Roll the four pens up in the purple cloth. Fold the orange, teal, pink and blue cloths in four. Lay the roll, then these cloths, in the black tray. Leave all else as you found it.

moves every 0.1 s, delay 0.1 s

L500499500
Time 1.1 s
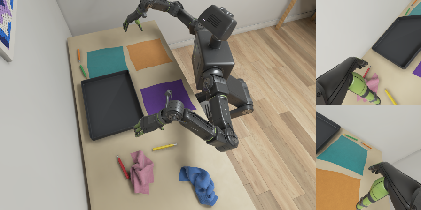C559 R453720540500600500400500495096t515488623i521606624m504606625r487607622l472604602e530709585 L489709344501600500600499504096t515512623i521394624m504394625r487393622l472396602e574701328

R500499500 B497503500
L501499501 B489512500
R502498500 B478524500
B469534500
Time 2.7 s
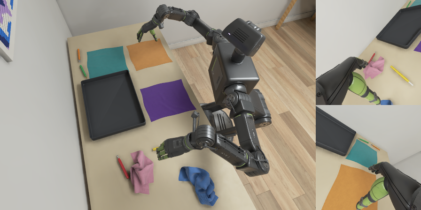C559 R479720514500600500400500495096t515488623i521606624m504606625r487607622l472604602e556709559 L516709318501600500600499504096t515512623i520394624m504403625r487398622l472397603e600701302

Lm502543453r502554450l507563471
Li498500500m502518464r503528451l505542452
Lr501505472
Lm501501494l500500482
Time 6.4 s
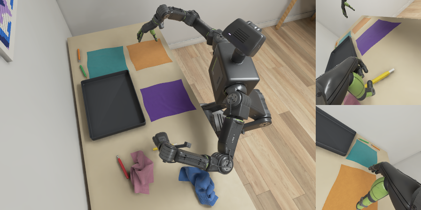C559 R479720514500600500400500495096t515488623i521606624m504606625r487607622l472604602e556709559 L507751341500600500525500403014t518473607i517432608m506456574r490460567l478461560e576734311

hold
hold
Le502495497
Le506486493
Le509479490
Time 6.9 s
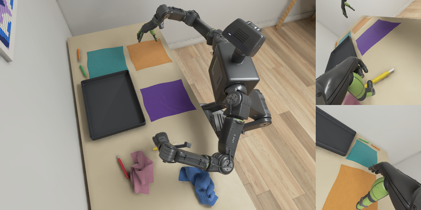C559 R479720514500600500400500495096t515488623i521606624m504606625r487607622l472604602e556709559 L507751341500600500525500403014t518473607i517432608m506456574r490460567l478461560e577731310

L501498500e507479491
Le506479492
Le506480493
Le504483495
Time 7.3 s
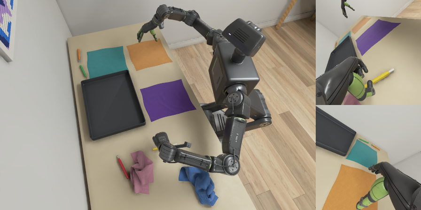C559 R479720514500600500400500495096t515488623i521606624m504606625r487607622l472604602e556709559 L507751340500600500525500403014t518473607i517432608m506456574r490460567l478461560e580724307

Le504484496
L500498500e502486497
Le502491498
hold
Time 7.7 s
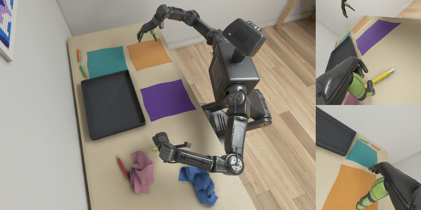C559 R479720514500600500400500495096t515488623i521606624m504606625r487607622l472604602e556709559 L507751340500600500525500403014t518473607i517432608m506456574r490460567l478461560e581716305

hold
hold
L501505501
L501511501
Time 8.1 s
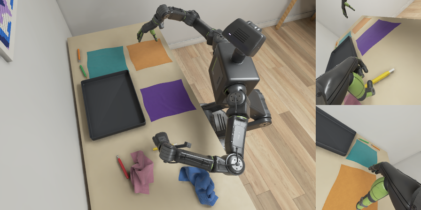C559 R479720514500600500400500495096t515488623i521606624m504606625r487607622l472604602e556709559 L507751341500600500525500403014t518473607i517432608m506456574r490460567l478461560e582716305

L502518500
L503522500
L502521501
L501516501
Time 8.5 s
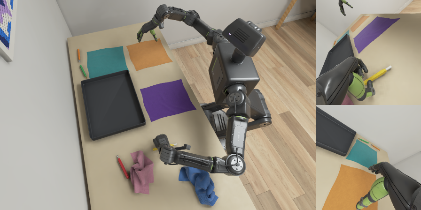C559 R479720514500600500400500495096t515488623i521606624m504606625r487607622l472604602e556709559 L508759341500600500525500403014t518473607i517432608m506456574r490460567l478461560e583718305

L501512500
L501508500
L501504500
L501503501
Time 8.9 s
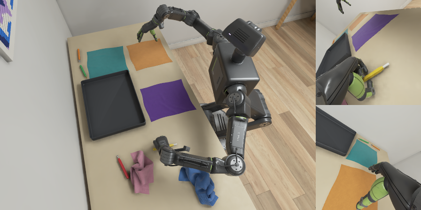C559 R479720514500600500400500495096t515488623i521606624m504606625r487607622l472604602e556709559 L508765341500600500525500403014t518473607i517432608m506456574r490460567l478461560e584719305

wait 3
L500500500
L500502500
hold
Lt499501500
hold
hold
L501500500t500495501i500504501
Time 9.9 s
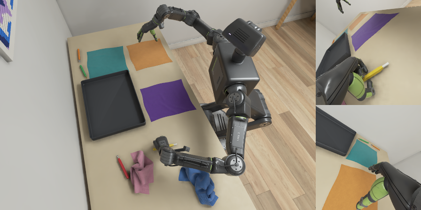C559 R479720514500600500400500495096t515488623i521606624m504606625r487607622l472604602e556709559 L508765341500600501525501403014t517474606i517433607m506456574r490460567l478461560e584719305

L501499500
Lt500496500i500504500
Lt500498500i500505500
Li500505500
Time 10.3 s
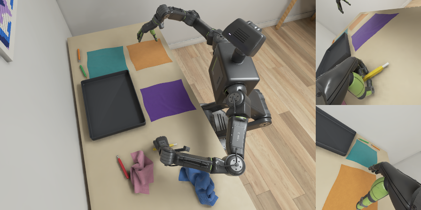C559 R479720514500600500400500495096t515488623i521606624m504606625r487607622l472604602e556709559 L508765341500600500525500403008t517469607i518436608m506456574r490460567l478461560e584719305

Lt500502500
Lt500504500i500505500
Li500505500
L501499500i500505500
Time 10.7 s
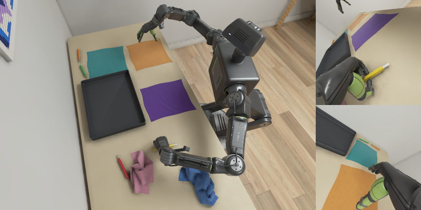C559 R479720514500600500400500495096t515488623i521606624m504606625r487607622l472604602e556709559 L508765341500600500525500403007t517471607i518442608m506456574r490460567l478461560e584719305

L501497500i500505500
L501496500i500503500
L500493500t500497499i500501499m500500499r500500499l500500499
L500490500t501494498i501502497m500500497r500500497l501500497
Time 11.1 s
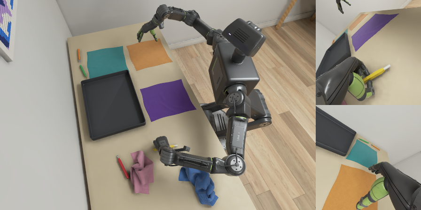C559 R479720514500600500400500495096t515488623i521606624m504606625r487607622l472604602e556709559 L508764341500600500525500403007t517473607i519445608m506456574r490460566l478461560e584719305

L500490501t501495498
L501490501t501496499i501505498m500500497r500500497
L501487502500499500500t500498499m500500497r500500497l501500497
L500484505500496500500m500500497
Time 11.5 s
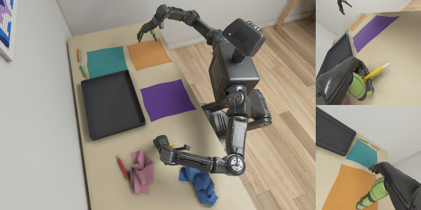C559 R479720514500600500400500495096t515488623i521606624m504606625r487607622l472604602e556709559 L508760341500600500525500403004t518469607i519444608m506456571r490460563l479461557e583718305

L499481513500491500500m500500497r500500497
L497480521500486500500m500500497r500500497l500500498
L497482525500483500500
L497485526500482500500m500500497r500499498l500499498
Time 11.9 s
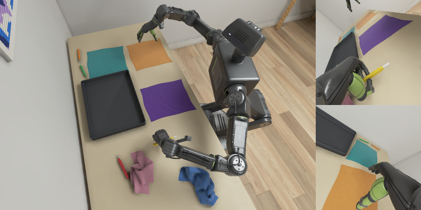C559 R479720514500600500400500495096t515488623i521606624m504606625r487607622l472604602e556709559 L507753347500600500540500408004t518469607i519444609m506456567r490460560l479461554e584716304

L497490525500482500500
L497495525500482500500
L497498525501483500500i501506497m500499499r500499499l500499499
L497498525501483501500
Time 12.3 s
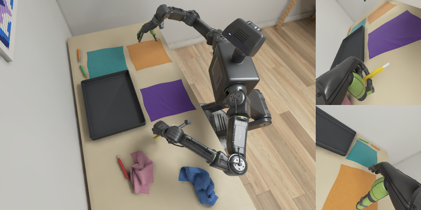C559 R479720514500600500400500495096t515488623i521606624m504606625r487607622l472604602e556709559 L506750358500600500563499422004t518469607i519444609m506456564r490459558l479460553e584715304

L497499524500483500500
L497499523500482500500
L497499522500482500500e486503504
L497499522501483500500
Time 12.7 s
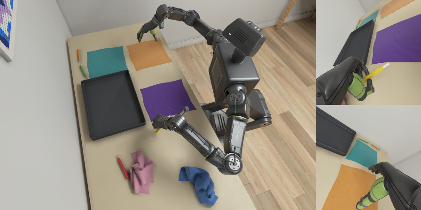C559 R479720514500600500400500495096t515488623i521606624m504606625r487607622l472604602e556709559 L504750369500600500581500441004t518469607i519444609m506455564r490459558l479459552e580718306

L497500522501483500500
L497500523500482500500
L496499523500482500500
L496499523500482500500
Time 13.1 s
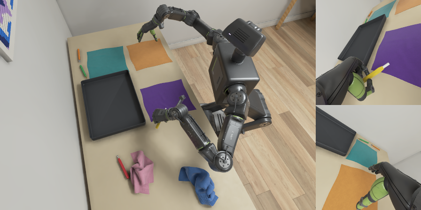C559 R479720514500600500400500495096t515488623i521606624m504606625r487607622l472604602e556709559 L502750380500600500595500467004t518469607i519444609m506455564r490459558l479459552e568722311

L497500523500482500500
L497500524500483500500
L497500525500483500500
L496500526500482500500
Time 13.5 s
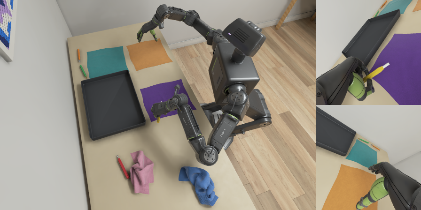C559 R479720514500600500400500495096t515488623i521606624m504606625r487607622l472604602e556709559 L501750389500600500599500490004t518469607i519444609m506455564r490459558l479459552e557725318

L496500528500482500500
L496500531500483500500t498499499i501506496r499499500e464498537
L496501534500483500500e465488537
L495502536500484500500e467483538
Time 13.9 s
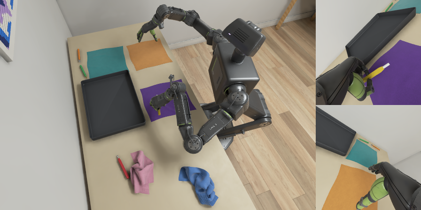C559 R479721514500600500400500495096t515488623i521606624m504606625r487607622l472604602e556709559 L499750401500600500599500517004t517469607i519444608m506455564r490458558l478459552e542727332

L496509532500488500500e475484532
L497516525501492500500e484487522
L498516517501495500500e490490514
L499512511e493491511
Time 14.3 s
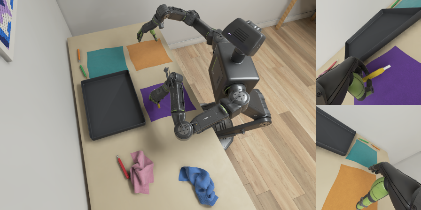C559 R479721515500600500400500495096t515488623i521606624m504606625r487607622l472604602e556709559 L497755414500600500595501533005t516469607i519444608m506455564r490458558l478459552e531721346

L500506506e496493506
hold
L501499499
hold
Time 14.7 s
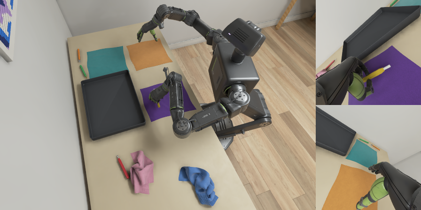C559 R479720514500600500400500495096t515488623i521606624m504606625r487607622l472604602e556709559 L496758417500600500594500534005t516469607i519444608m506455564r490458558l478459552e529718349

hold
hold
L500505499
L500511499
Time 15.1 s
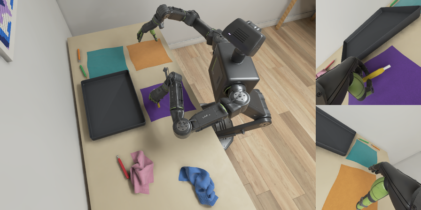C559 R479720514500600500400500495096t515488623i521606624m504606625r487607622l472604602e556709559 L496758417500600500594500533005t516469607i519444608m506455564r490458558l478459552e530718349

L500514498500501500500
L499512498
L500507499
hold
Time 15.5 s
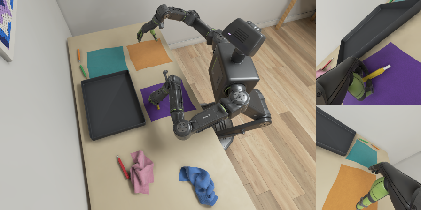C559 R479720514500600500400500495096t515488623i521606624m504606625r487607622l472604602e556709559 L496764416500600500595500533005t516469607i519444608m506455564r490458558l478459552e530721348

Lt501498498
L501499499
hold
hold
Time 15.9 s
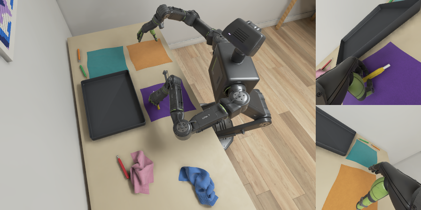C559 R479720514500600500400500495096t515488623i521606624m504606625r487607622l472604602e556709559 L496764416500600500595500533005t517469607i519444608m506455564r490458558l478459552e530721348

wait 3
L500499499t500499500i501503499
Lt499500500i500501500
Lt500502500i500498500
L501499499t500505501i499496499
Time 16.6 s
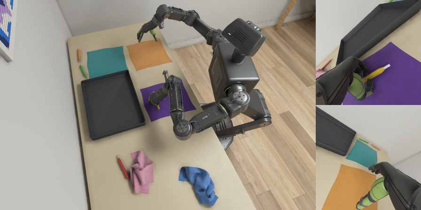C559 R479720514500600500400500495096t515488623i521606624m504606625r487607622l472604602e556709559 L496764416500600500595500533005t517470607i519444609m506455564r490458558l478459552e531721348

Lt500506500i499490499m500501503r500500502l500500502
Lm500501505r500500503
Lt500499499i499495500m500501507r500500504l500502505
Lt500496499m500500506r500500504l500501503
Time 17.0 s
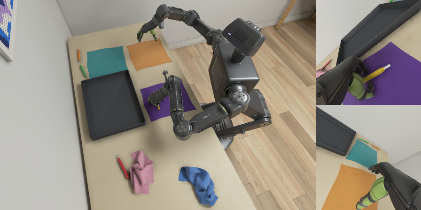C559 R479720514500600500400500495096t515488623i521606624m504606625r487607622l472604602e556709559 L496764416500600500595500533016t517476607i518434608m506456568r490458560l478459554e531721348

Lm500500505r500500502l500500503
Lr500500502l501500502
Lr500500502
Lm500500501
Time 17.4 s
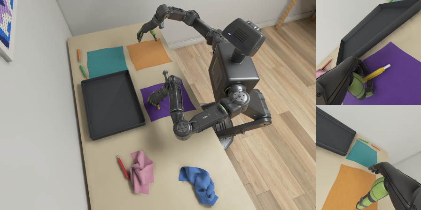C559 R479720514500600500400500495096t515488623i521606624m504606625r487607622l472604602e556709559 L496764416500600500595500533011t517472606i517434608m506456573r490458563l478460558e531721348

Lr500501501l500500501
Lr500501501l500500501
hold
L501494499r500501501
L501486499
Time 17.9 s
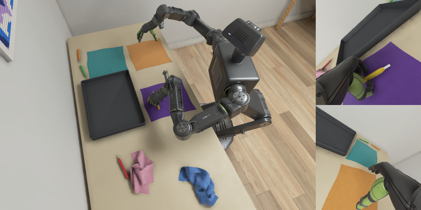C559 R479720514500600500400500495096t515488623i521606624m504606625r487607622l472604602e556709559 L496764416500600500595500533011t517472606i517434608m506457574r490459565l478460559e530721348

L501479499t500501500i500499500e497485500
L501478500e496478500
L501483500e497481499
L501492499e499491499
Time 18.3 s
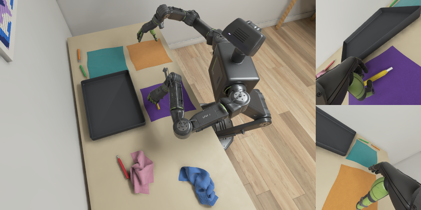C559 R479720514500600500400500495096t515488623i521606624m504606625r487607622l472604602e556709559 L496756416500600500595500533012t517472606i517433608m506456574r490460566l478460559e529714348

L501497499e500497499
hold
hold
L500493491e502488494
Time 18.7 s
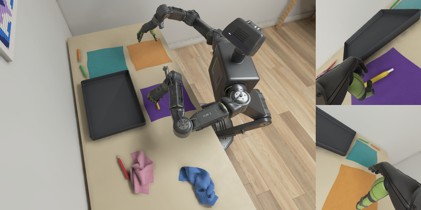C559 R479720514500600500400500495096t515488623i521606624m504606625r487607622l472604602e556708559 L496755416500600500595500533012t517472606i517433608m506456574r490460566l478460559e529713348

L498484482500499500500t500501500e506479484
L496475471500498500500e512480475
L494471463500498500500i500499500e516482471
L492474457500498500500e521486469
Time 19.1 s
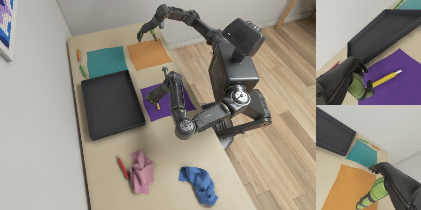C559 R479720514500600500400500495096t515488623i521606624m504606625r487607622l472604602e556708559 L494748407500600500594500534013t517473606i517433608m506456574r490460566l478460559e534705338

L490479454500497500500e523492469
L488487452500497500500e525496470
L487494451500497500500
L486500451500497500500
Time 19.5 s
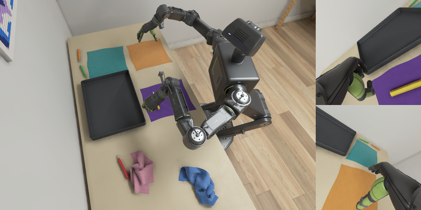C559 R479720514500600500400500495096t515488623i521606624m504606625r487607622l472604602e556709559 L489741387500600500593500538014t517473606i517432608m506456574r490460566l478460559e544702325

L484500451500497501500
L483500451
L483500452500498500500
L483500453500497500500e516499489
